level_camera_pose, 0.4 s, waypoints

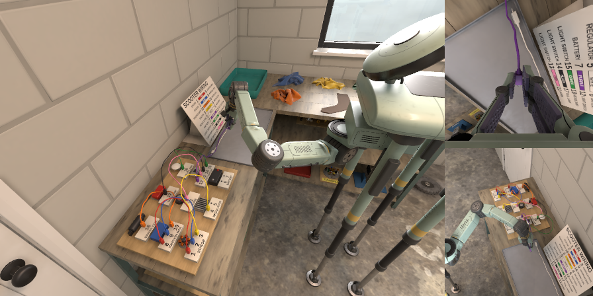R 11 650 962, -18 96 23, -63 -29 72, 12. Base. Camera 812, -3 64 76, 100 5 0
R503662491482596523437471572012 B500500500

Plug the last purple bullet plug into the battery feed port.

R503645470457587526473460588007
